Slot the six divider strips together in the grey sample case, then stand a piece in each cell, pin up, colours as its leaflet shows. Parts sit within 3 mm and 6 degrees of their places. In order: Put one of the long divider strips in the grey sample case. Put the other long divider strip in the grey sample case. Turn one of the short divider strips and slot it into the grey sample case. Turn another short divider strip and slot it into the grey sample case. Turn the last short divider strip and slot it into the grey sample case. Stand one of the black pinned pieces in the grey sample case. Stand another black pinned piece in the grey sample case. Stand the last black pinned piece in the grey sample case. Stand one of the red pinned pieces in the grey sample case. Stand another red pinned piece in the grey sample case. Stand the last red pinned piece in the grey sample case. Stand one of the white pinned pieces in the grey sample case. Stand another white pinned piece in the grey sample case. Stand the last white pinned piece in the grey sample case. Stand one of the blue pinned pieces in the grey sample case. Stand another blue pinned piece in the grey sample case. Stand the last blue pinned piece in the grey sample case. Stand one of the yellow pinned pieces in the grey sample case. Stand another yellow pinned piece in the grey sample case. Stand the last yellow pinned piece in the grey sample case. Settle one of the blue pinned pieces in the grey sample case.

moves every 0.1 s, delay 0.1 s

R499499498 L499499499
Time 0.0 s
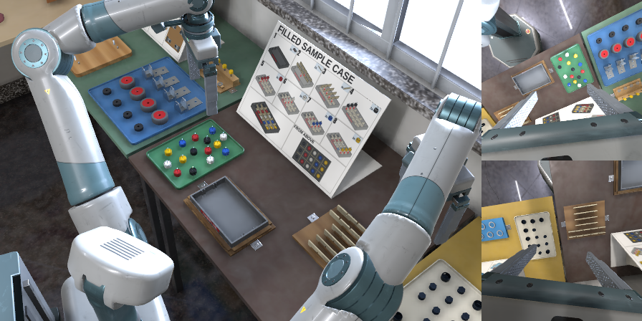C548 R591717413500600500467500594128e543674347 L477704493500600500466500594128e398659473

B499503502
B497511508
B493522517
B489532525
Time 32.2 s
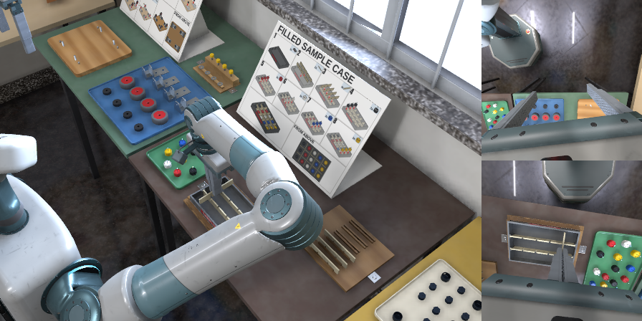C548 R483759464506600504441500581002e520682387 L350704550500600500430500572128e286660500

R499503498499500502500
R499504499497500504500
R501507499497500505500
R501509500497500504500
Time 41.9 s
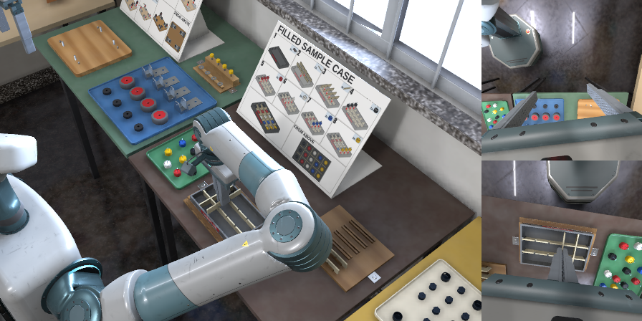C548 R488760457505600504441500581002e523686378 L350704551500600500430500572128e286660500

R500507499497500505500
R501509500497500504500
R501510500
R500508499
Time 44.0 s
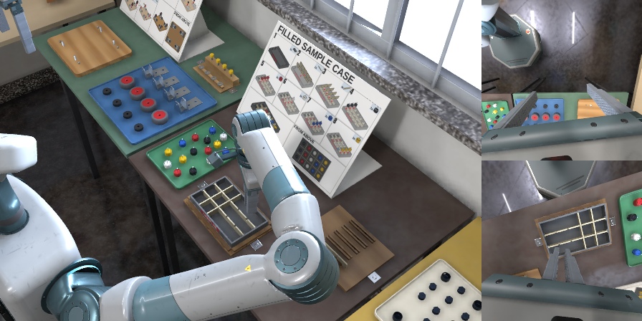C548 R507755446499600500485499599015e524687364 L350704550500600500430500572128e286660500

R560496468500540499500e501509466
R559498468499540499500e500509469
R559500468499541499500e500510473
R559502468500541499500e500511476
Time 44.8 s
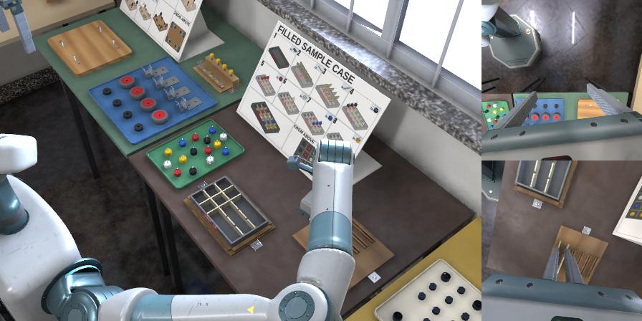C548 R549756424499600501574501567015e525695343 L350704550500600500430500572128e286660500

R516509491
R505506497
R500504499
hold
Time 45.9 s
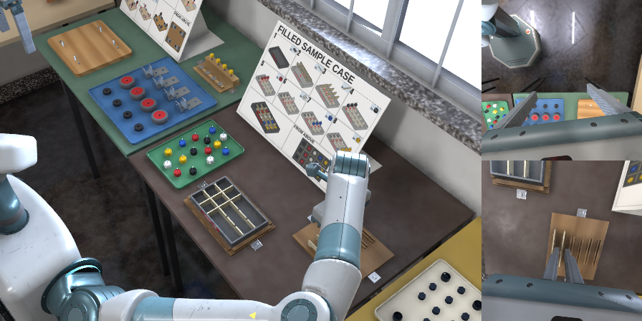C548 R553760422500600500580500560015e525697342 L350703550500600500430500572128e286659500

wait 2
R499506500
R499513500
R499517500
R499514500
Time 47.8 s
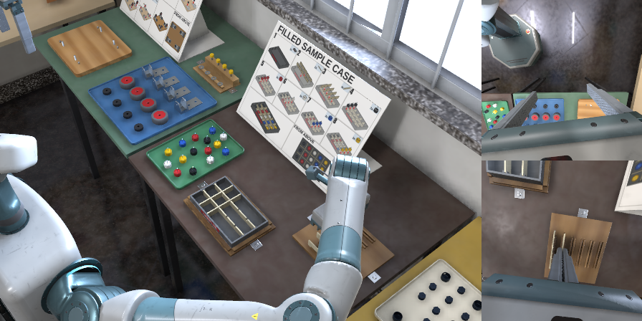C548 R552762423499600500580500560002e526698342 L350703550500600500430500572128e286659500

R461478517499468499500e496485512
R452483521499463500500e497486515
R447488523500460501500e499489518
R445491524500460501500e500490519
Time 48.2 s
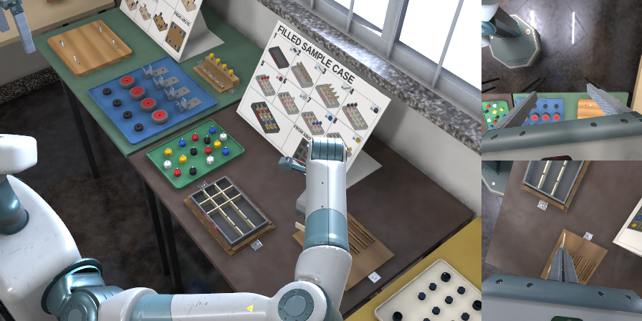C548 R540755429501600500554500584002e525694345 L350704550500600500430500572128e286660500

R445494524500460501500e500491522
R445496524500460501500e500491525
R445498524500459501500e500491527
R445500524500459501500e500492530
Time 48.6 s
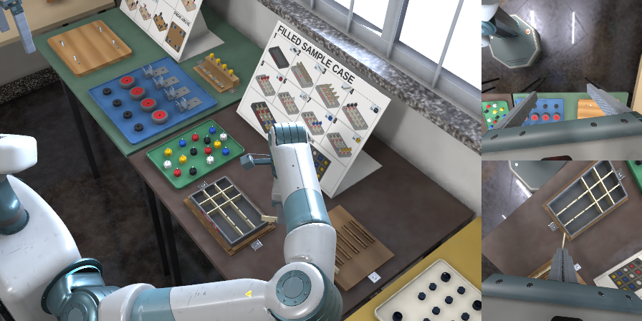C548 R522753437500600500510500599002e524690352 L350704550500600500430500572128e286660500

R445502524500459501500e500493531
R445504524501460501500e499494535
R449507522501462501500e499496535
R455510519501466501500
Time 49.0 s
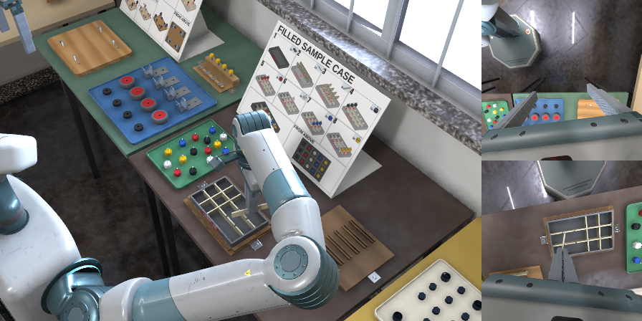C548 R503754446500600500463500593002e524687362 L350704550500600500430500572128e286659500

R470511512500477500500
R485511506
R495507501
hold
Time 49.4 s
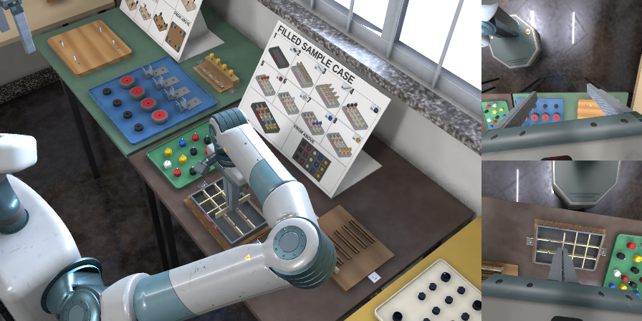C548 R494758450500600500441501581002e524687371 L350704551500600500430500572128e286659500

hold
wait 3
R501500499
hold
hold
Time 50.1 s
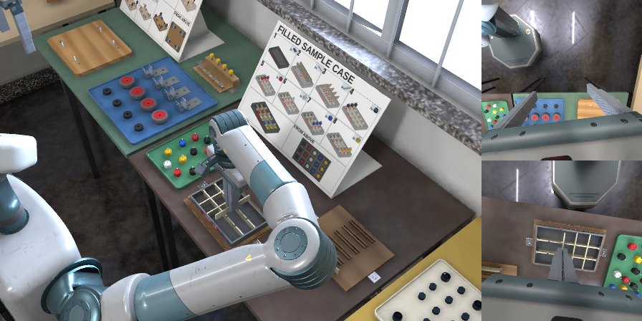C548 R494758450500600500441500581002e525687371 L350704550500600500430500572128e286659500

hold
R500499498
hold
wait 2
R499501498503500498500
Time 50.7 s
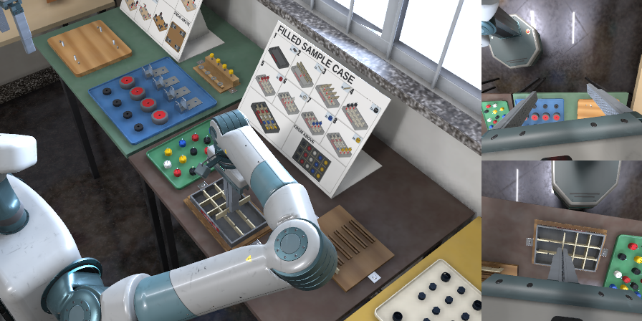C548 R494758450500600500441500581002e525688371 L350704550500600500430500572128e286659500

R499503497505500495500
R498505497
R499506498
R499505498
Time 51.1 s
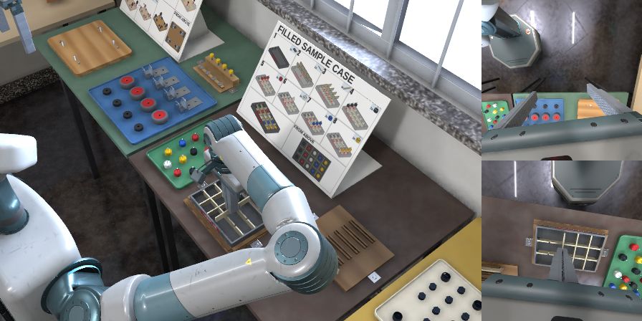C548 R494759449505600504441500581002e525687369 L350704550500600500430500572128e286659500

R499503498
R498503498499500502500
R499504498497500504500
R500507499496500505500
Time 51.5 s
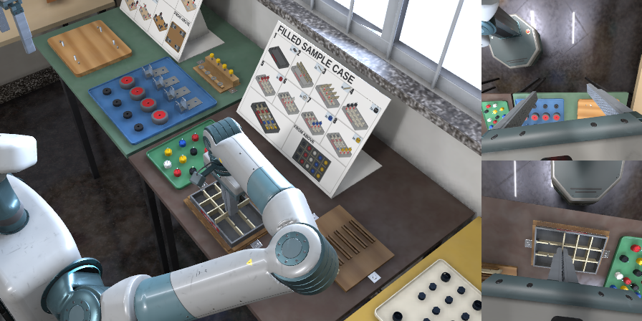C548 R493761449504600503441499581002e525688369 L350704550500600500430500572128e286659500

R501509500
R500509500
R500509499e501502502
hold
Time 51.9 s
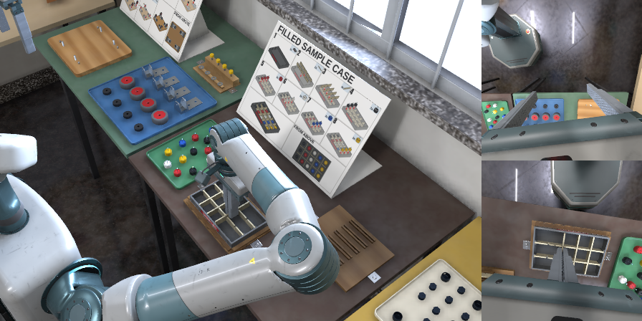C548 R493764449500600500441500581002e526691371 L350704550500600500430500572128e286659500

hold
hold
R500500500500500500513
hold
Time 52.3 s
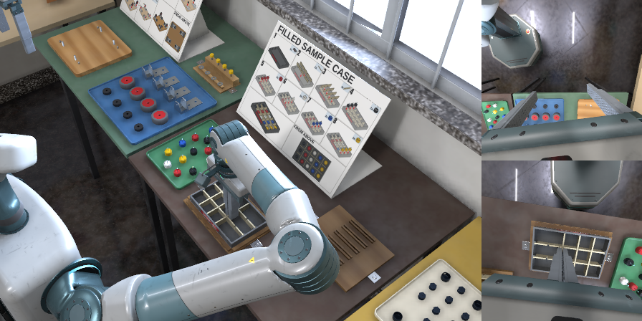C548 R493765449500600500441500581003e526690371 L350704550500600500430500572128e286659500

hold
hold
R500498499
R500491499
R502482498500502500500
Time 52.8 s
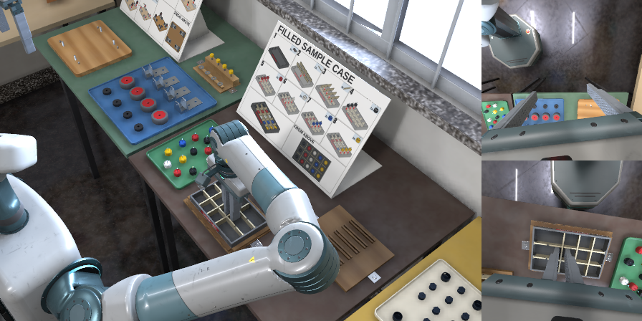C548 R494765449500600500441500581015e526690371 L350704550500600500430500572128e286659500

R511477492500510500500
R522477486500521500500
R535481479500531500500e498497467
R543485475500537500500e498500463
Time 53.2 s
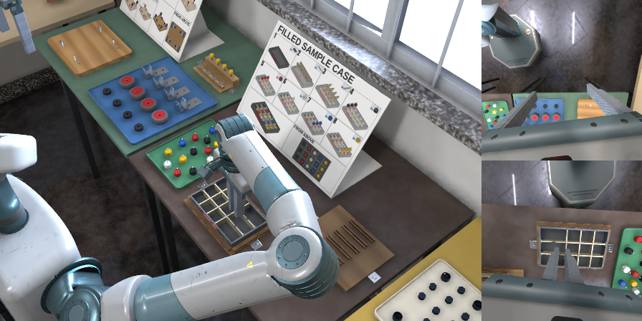C548 R498758447500600500453500588015e525689367 L350704551500600500430500572128e286659500

R548489472500540500500e498503462
R550492471500541500500e499506464
R550495471500541500500e499508466
R550497471500540500500e499509470
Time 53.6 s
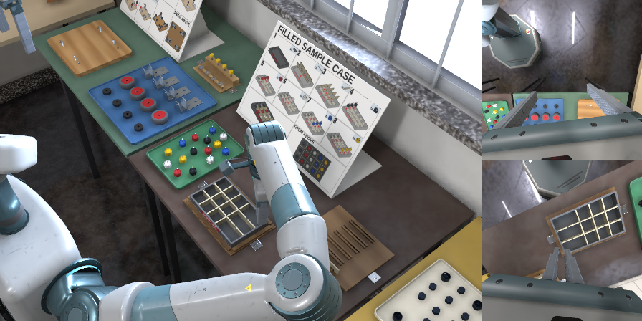C548 R514754438499600500497500600015e525689355 L350703550500600500430500572128e286660500

R550499471500540499500e499509473
R550500471499540499500e499509475
R550501471499541499500e499509478
R549503472499540500500e499509481
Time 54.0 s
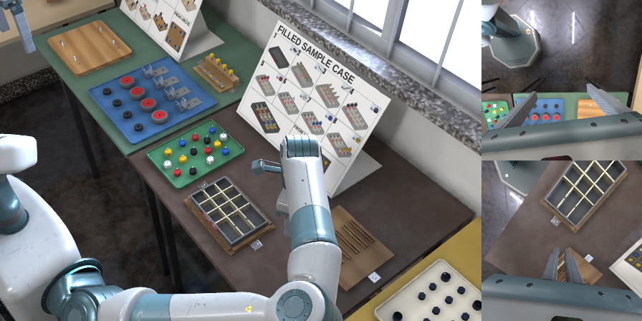C548 R533754427499600500548500588015e524693343 L350703550500600500430500572128e286659500

R546507474500538500500
R540510477500534499500
R527511484500523499500
R513510491
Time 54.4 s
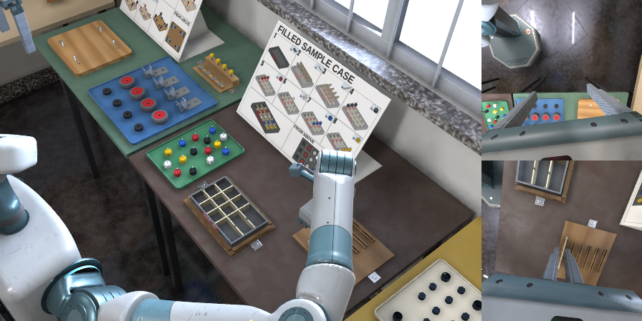C548 R545757420499600500577501564015e524696338 L350703550500600500430500572128e286660500

R504506497
R500504500
hold
hold
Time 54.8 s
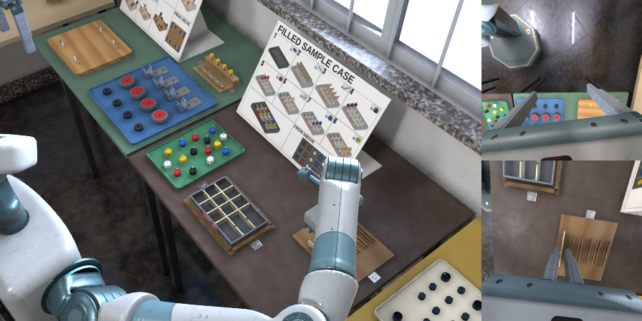C548 R548759419499600500580500559015e524698337 L350703550500600500430500572128e286660500

hold
R499499499
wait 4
R499499500
hold
hold
R499507500
R499514500
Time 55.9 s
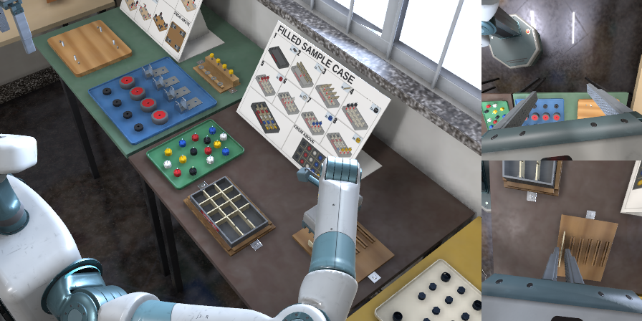C548 R547759419500600500580500560015e524698337 L350703550500600500430500572128e286660500

R499517500
R499514499
R499508499500500499500
R499504499
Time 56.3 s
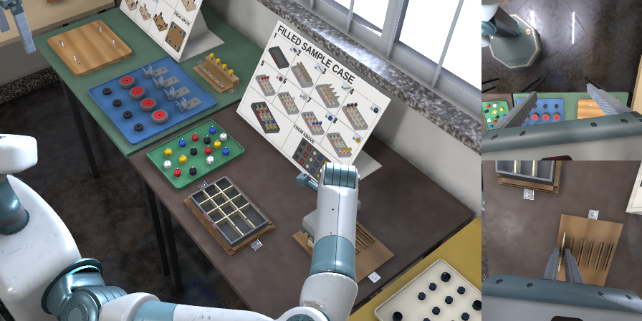C548 R547765419500600500580500560015e525700337 L350703550500600500430500572128e286660500

hold
hold
hold
R499499499500500500485
hold
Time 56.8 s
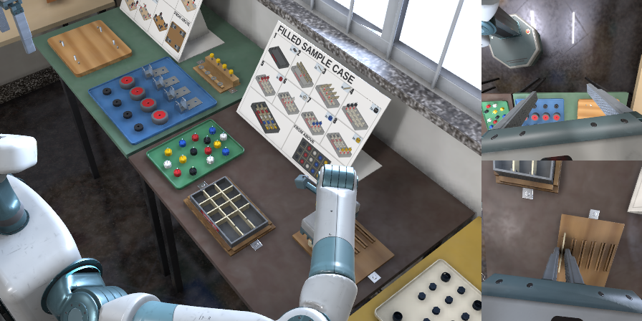C548 R547765419500600500580500560015e525701336 L350703550500600500430500572128e286660500

hold
hold
R499497500
R499488500
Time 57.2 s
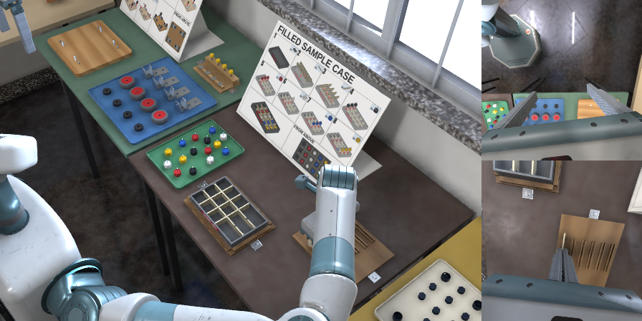C548 R547765419500600500580500559002e525701336 L350703550500600500430500572128e286660500

R498478500500498500500e497489504
R490473504500490500500e496486506
R480474509500479500500e496484508
R469479514500469500500
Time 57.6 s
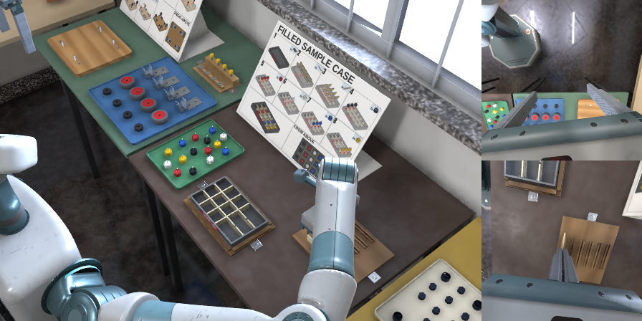C548 R545758420500600500574500567002e524697338 L350703550500600500430500572128e286660500

R461483518500463500500
R457488520500460500500
R455491521500459500500
R454494521500459501500e501491521
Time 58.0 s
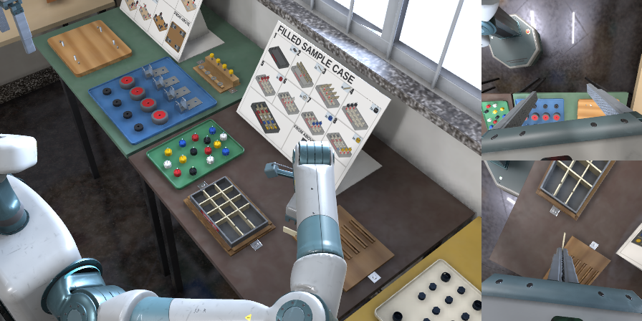C548 R531754427501600500538500592002e524694342 L350703550500600500430500572128e286659500

R454496521500460501500e501491522
R454498521500460501500e501491524
R454500521500460500500e501492526
R454501521500459500500e501493528
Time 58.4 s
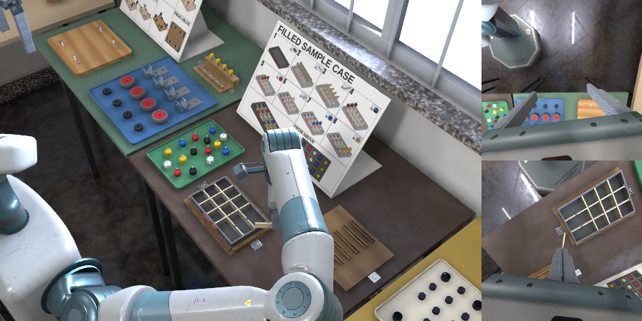C548 R518753433500600500498500600002e524691348 L350703550500600500430500572128e286659500

R454503521500460501500e501494530
R458507519500462501500e502497529
R464510516500467501500e503500527
R476512511500477501500e503503519
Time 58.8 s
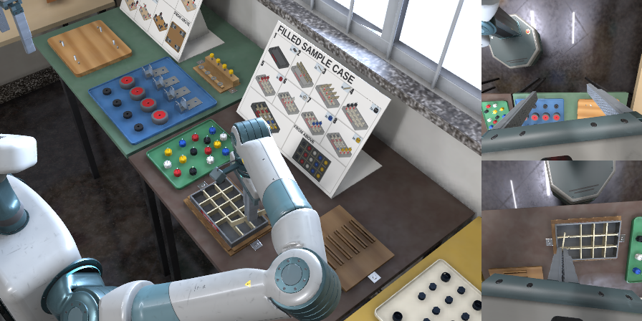C548 R502755441500600500450501586002e525688359 L350704550500600500430500572128e286659500

R487511505
R496507501
R499503499501499500500
hold
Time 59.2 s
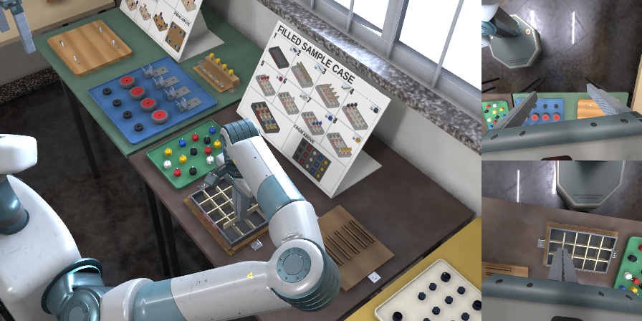C548 R499758443500600500441500581002e525689362 L350704550500600500430500572128e286660500

hold
hold
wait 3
R500502498502501497500
R500504498504501494500
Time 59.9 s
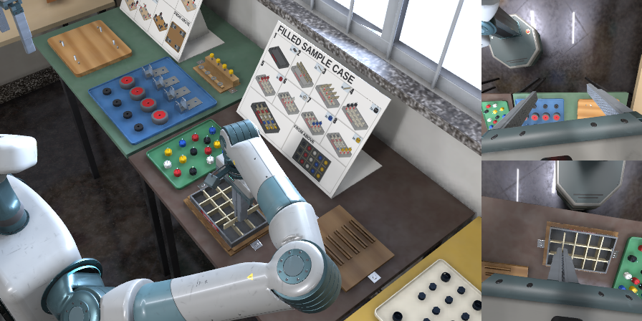C548 R499758443500600500441500580002e525690362 L350704550500600500430500572128e286660500

R499506498504501494500
R499506498
R498505498
R498504498500500501500
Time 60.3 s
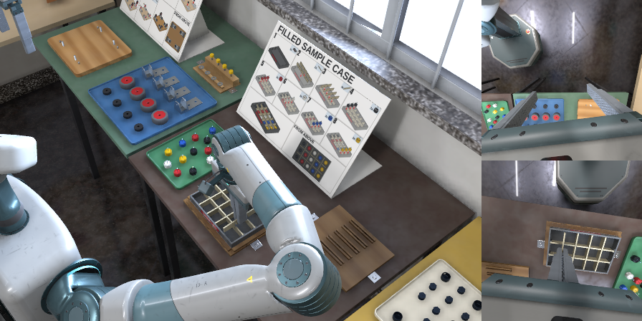C548 R499760442506600504441500581002e525690360 L350704550500600500430500572128e286660500

R498503498498500503500
R499504499497500505500
R500506499497500505500
R501509500498500503500
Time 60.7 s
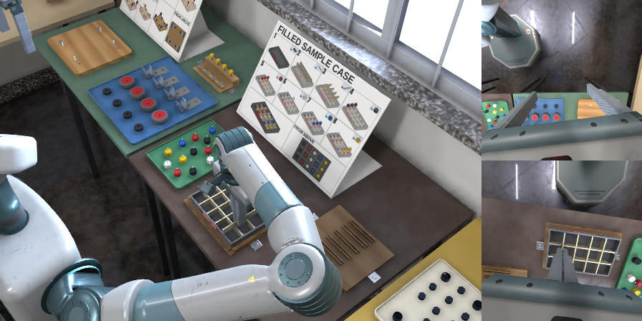C548 R498761442502600502442500581002e526691361 L350704550500600500430500572128e286660500

R501510499
R500509500
R500506500500500500500
hold
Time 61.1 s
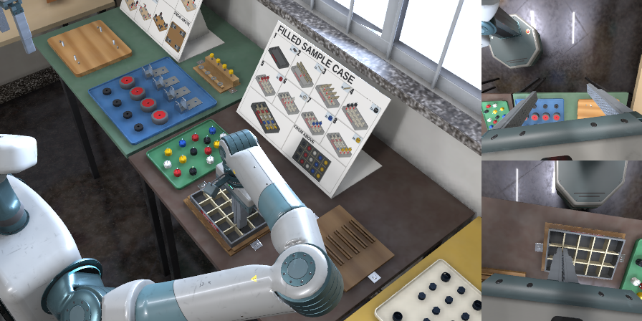C548 R499765442500600500442500581002e527693362 L350704550500600500430500572128e286660500

hold
R500500499500500500522
hold
hold
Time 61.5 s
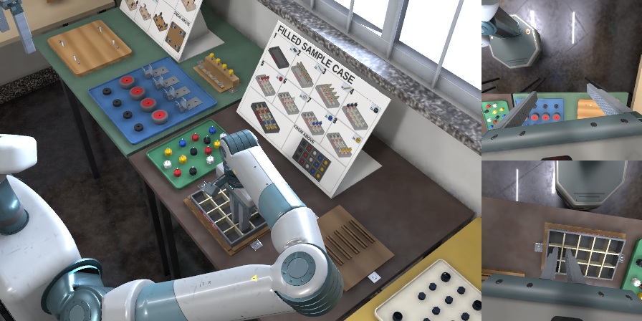C548 R499765442500600500441500581024e527693362 L350704550500600500430500572128e286660500

hold
R500498499
R500489499e497493499
R498479501e495488501
R491474511e492481512
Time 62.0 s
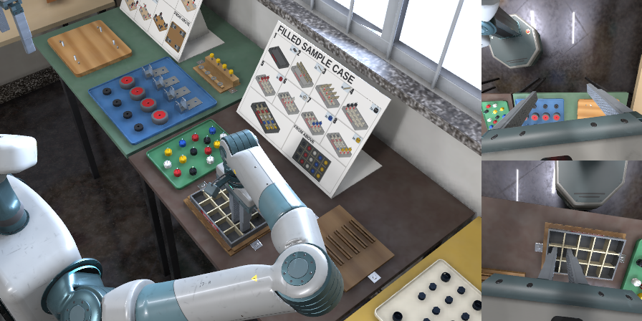C548 R499765442500600500441500581024e527693362 L350704550500600500430500572128e286660500

R483475523
R475481536
R469486544
R466492548e485483557
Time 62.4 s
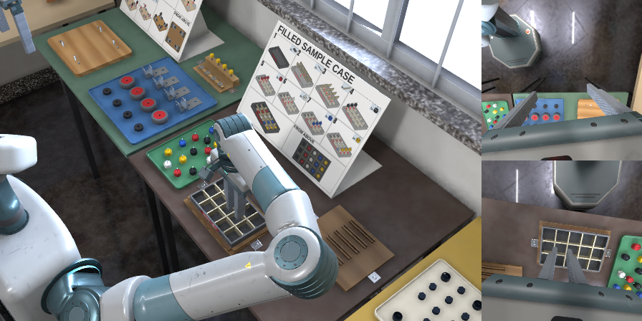C548 R495757448500600500441500581024e524686369 L350703550500600500430500572128e286659500

R465494549e483485558
R465497549e481487557
R465499549e480491557
R465502549e478495556
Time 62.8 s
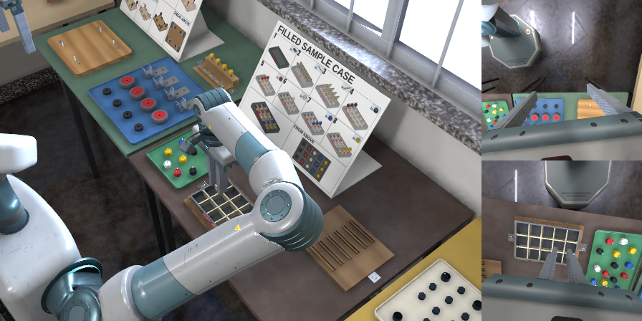C548 R484754465500600499441501581024e519681388 L350704551500600500430500572128e286659500

R465503549e477498555
R468507545e478501551
R472510539e481504544
R481511526e488506530
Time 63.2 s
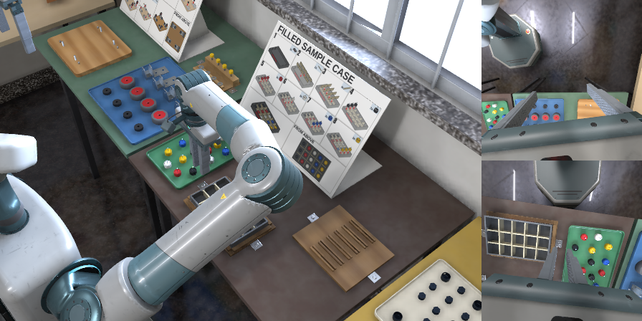C548 R472755482500600499442501581024e511679407 L350704551500600500430500572128e286659500

R490510513e495506515
Re499503505
hold
hold
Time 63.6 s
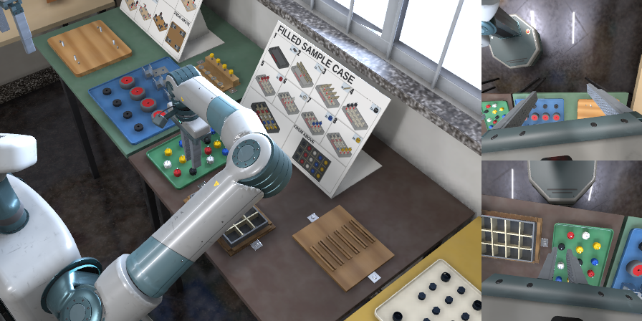C548 R467759489500600500441500581024e508681415 L350704551500600500430500572128e286659500

hold
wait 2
R501500498
hold
hold
